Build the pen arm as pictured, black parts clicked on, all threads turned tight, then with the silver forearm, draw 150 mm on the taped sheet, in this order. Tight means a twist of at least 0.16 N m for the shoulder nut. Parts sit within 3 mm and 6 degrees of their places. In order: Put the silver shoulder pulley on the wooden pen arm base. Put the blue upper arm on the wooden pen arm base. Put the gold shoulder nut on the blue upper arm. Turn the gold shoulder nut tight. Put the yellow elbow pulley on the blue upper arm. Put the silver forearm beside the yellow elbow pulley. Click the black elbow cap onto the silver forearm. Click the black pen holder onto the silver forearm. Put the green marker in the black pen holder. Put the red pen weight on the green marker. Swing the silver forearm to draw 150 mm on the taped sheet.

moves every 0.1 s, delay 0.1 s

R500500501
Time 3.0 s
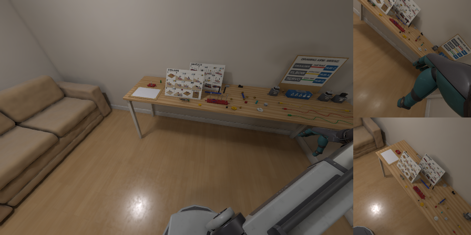C543 R663623335500600500516500599093t515490622i521603619m504605623r487605619l472601598e641581296

hold
R500501501e500500499
Re500500500
Re499499501
Re499498500
Re499498500
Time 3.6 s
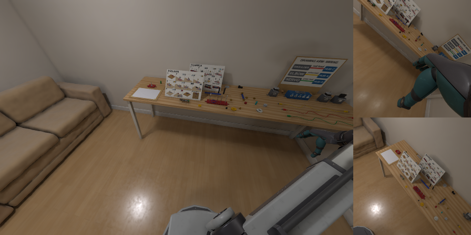C543 R663633337500600500515500599093t515490622i521603619m504605623r487605619l472601598e641590298

Re499497500
Re499497500
Re499496500
Re499497500
Re499497500
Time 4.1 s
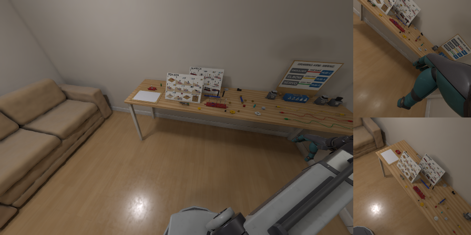C543 R661640336500600500517500599093t515490622i521603619m504605623r487605619l472602598e639595297

Re499496500
Re499496500
Re499497500
R500500502e500498501
Re499497500
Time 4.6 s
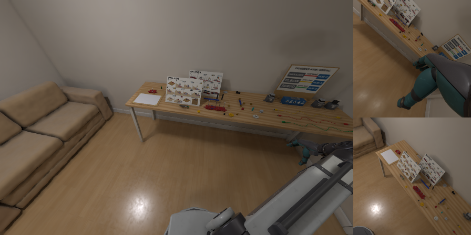C543 R664651337500600500517500599093t515490622i521603619m504605623r487605619l472602598e642604298

R500499501
Re500499500
R500499501
hold
hold
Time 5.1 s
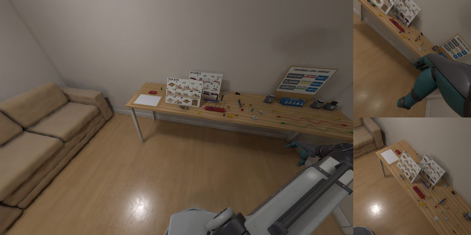C543 R666653334500600500516500599093t515490622i521603619m504605623r487605619l472602598e644605295

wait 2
Rr500497501
Ri501500500m501500500r500478503l501490505
Ri502500500m502500500r501449493l503466506
Rr503434467l507442491
Rr503451460l508445473
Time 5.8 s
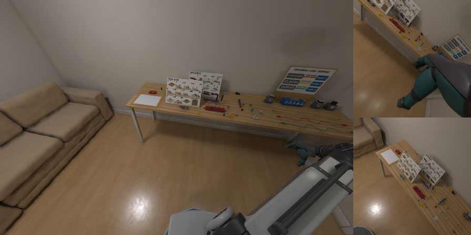C543 R666652334500600500516500599093t515490622i523603619m506605623r488556614l476569605e644605295

Ri501500500r503476466l506464467
Rr501495488l504487481
Rr501499497
R500501503t500503500i500498501m500498500r500499496l502499495
R498505510500498500500t500506500i500495502m500494500
